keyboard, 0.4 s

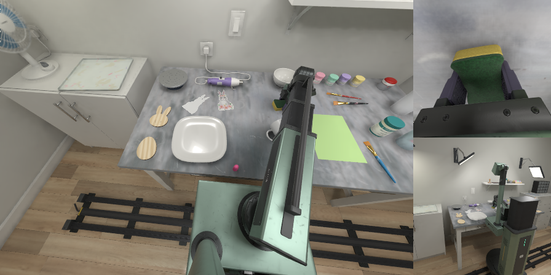R 443 578 576, 0 100 0, 6 0 -100, 53. Base. Head 6 59. Camera 599, 0 85 52, 100 0 0

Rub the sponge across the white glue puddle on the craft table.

> a9 w1 x2
